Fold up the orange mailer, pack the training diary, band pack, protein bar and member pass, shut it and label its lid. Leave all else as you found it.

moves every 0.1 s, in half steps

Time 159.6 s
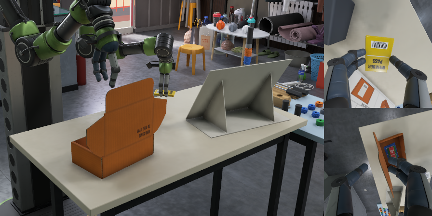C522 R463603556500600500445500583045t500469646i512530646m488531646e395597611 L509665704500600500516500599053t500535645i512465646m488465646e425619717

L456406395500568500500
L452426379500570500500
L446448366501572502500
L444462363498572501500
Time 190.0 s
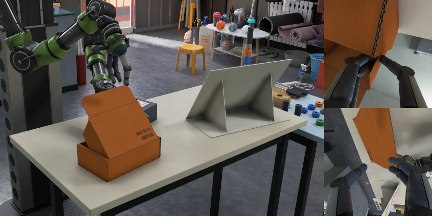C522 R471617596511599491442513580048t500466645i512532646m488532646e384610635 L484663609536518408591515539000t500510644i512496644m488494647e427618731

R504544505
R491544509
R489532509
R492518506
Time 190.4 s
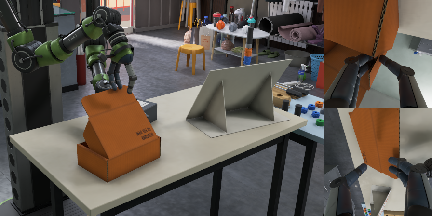C522 R471624597505600495434507574048t500466645i512532646m488532646e384610634 L484663609536518408591515539000t500510644i512496644m488494647e427618731

hold
R498502501
hold
hold
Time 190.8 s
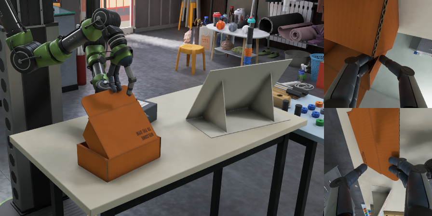C522 R471626597505600495434507575048t500466645i512532646m488532646e383611634 L484663609536518408591515539000t500510644i512496644m488494647e427618731

R487514515489498490500
R477526526477494479500
R470538531470490472500
R474538529465490467500
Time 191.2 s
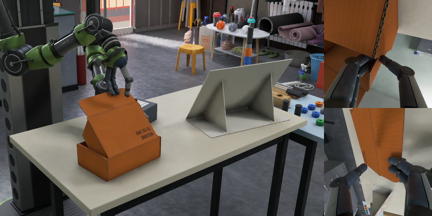C522 R468630600517597484433523570047t500467645i512530646m488531646e373615639 L484663609536518408591515538000t500510644i512496644m488494647e427618731

R478542523463492466500i500502501
R483546516463494466500i500503501m500502501
R489546509465496467500i500504501m500503501
R494544505467496467500i500505501
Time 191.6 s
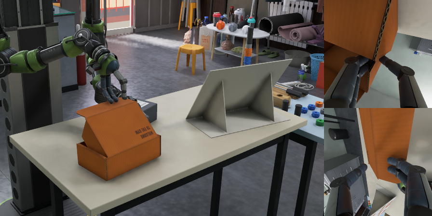C522 R467636602536587466438550561045t500467645i512529646m488529646e355619644 L484663609536518408591515538000t500510644i512496644m488494647e427618730

R499540503469498470500i500506501m500505501
R501538502472498473500i500507502m500506502
R505532498480498480500m500507502
R508528494i500507502m500507502
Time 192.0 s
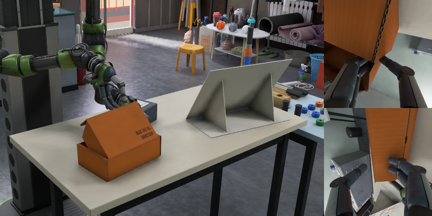C522 R467641602548575454446566552048t500467645i512532647m488531647e346619645 L484663609536518408591515538000t500510644i512496644m488494647e427618730

R507520492
Rm500504501
Ri500504500
hold
Ri500503500
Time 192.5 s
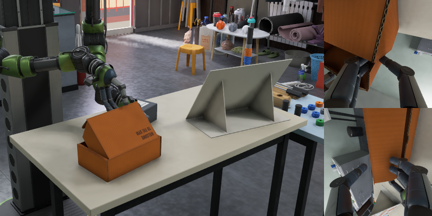C522 R468642601548575454446566552050t500467645i512535647m488532647e346619645 L485663609536517408591515538000t500510644i512496644m488494647e427618730

R499502498500502500500
R495488502506502508500m500503501
R490472507515502518500i500499500
R490458507526500528500i500497500
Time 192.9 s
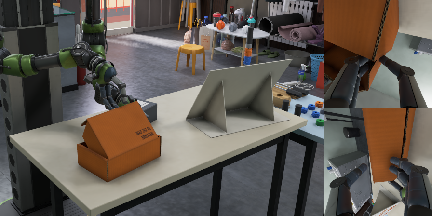C522 R467640602543580458443560556051t500467645i512535647m488534647e347619645 L484662609536517408591515538000t500510644i512496644m488494647e427618730

R494454505533500533500m500502500
R497464503528498527500i500497500m500501500
hold
Rm500499500
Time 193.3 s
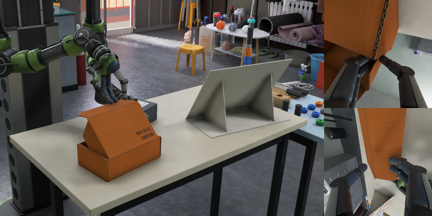C522 R467635603531590471435543562050t500467645i512532647m488534647e356619643 L485663609536518408591515539000t500510644i512496644m488494647e427618730

hold
hold
Rm500499499
hold
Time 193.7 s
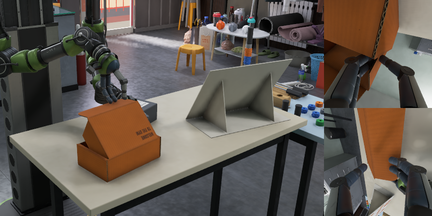C522 R466635603531590471435543562049t500467645i512532647m488533647e356619643 L484663609536518408591515539000t500510644i512496644m488494647e427618731

Rm500499499 Lt500492498i500512493m500507497
Rm500499500 Lt500501500i500501500m500501500
Lt500501500i500499500m500499500
Lt500502500i500498500m500497500
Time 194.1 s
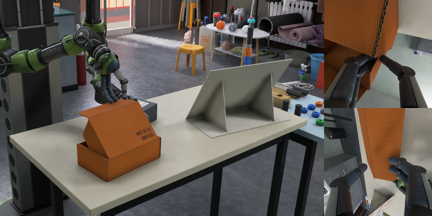C522 R466635603531590471435543562048t500467645i512531647m488532646e356619643 L484663609536518408591515538002t500512645i512494645m488493647e427618731

Lt500503499i500497499m500496499
Ri500501499 Lt500508500i500491500m500488499
Lt500519500i500481501m500481499
Lt500519501i500478502m500479500
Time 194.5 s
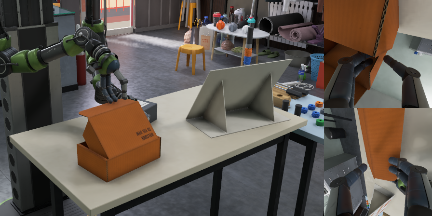C522 R466635603531590471435543562048t500467645i512532646m488532646e356618643 L484662609536518408591515538020t500521645i512485645m488482646e427618731

Lt500512500m500486500
Lt500504500i500491501
hold
Li500498500
L497498503501500502500
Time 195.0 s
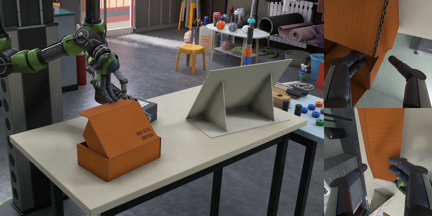C522 R466635603531590471435543562048t500467645i512532646m488532646e356619643 L484663609535518408591515538047t500533645i512469647m488468646e427618731

L495496504504500505500
L488488512511500510500
L476478524519500518500
Ri500500501 L463470539524500524500
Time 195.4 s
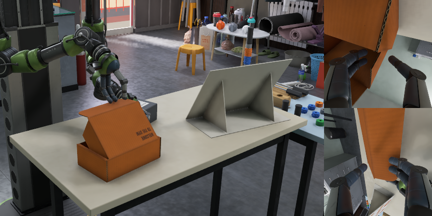C522 R466635603531590471435543562048t500467645i512532646m488532646e356619643 L483662610535523409590517539047t500533645i512468646m488468646e426617733

L453466552528500529500
L472462570533500533500
L514454588536500536500
L544436581539506537500
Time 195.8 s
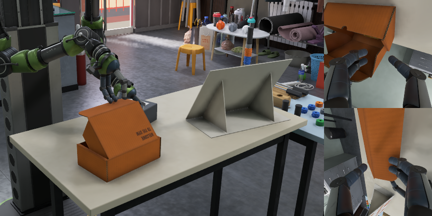C522 R466635603531590471435543562048t500467645i512532647m488532646e356619643 L478656622528547416585527544047t500533645i512468646m488468646e423615743

L548414548540520539500
L548408500539532542500
L564422451539542546500
L583448416537544547500
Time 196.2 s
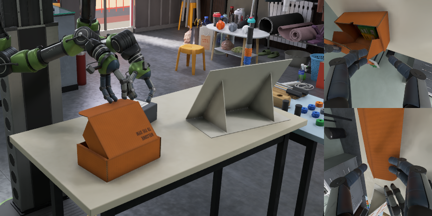C522 R466635603531590470435543562048t500467645i512532647m488532646e356619643 L487643626503568427583539539047t500533645i512468646m488468646e422618728

L595476391535546548500
L590500380532542547500
L571522376526538543500
L545542376522534538500
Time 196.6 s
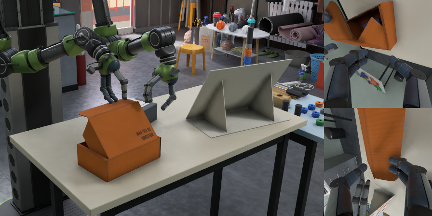C522 R467635602531590471435543562048t500467645i512532647m488532646e356619643 L501642606465576445578556527047t500533645i512468646m488468646e451615693

L516564381518528534500
L492582385513522529500
L466596397511516524500
L454594413507512516500
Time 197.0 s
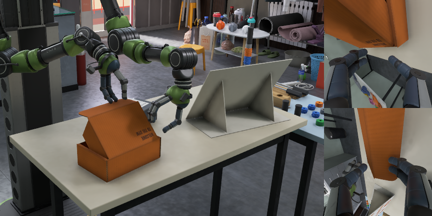C522 R467635603531590470435543562048t500467645i512532647m488532646e356619644 L502655587442571459570569521047t500533645i512468646m488468646e466601673

L463564447
L478532477
hold
Ri500501499
